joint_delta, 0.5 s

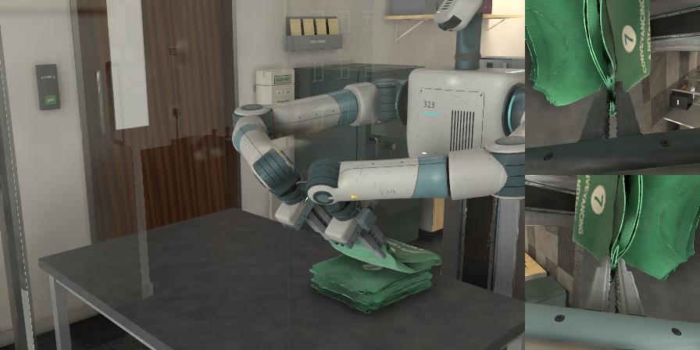R joints 85 20 -94 81 125 -104 -25, 495 -76 135, -69 0 -72, 72 0 -69, 8. L joints 85 20 -94 81 125 -104 -26, 497 74 134, -70 0 -72, -72 0 70, 9. Torso joints 665. Base. Camera 1522 846 610, -64 -73 -23, -75 67 -2

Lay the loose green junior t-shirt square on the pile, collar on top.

R487451445368532467412501 L484454452370526466412499 T501 B500500500
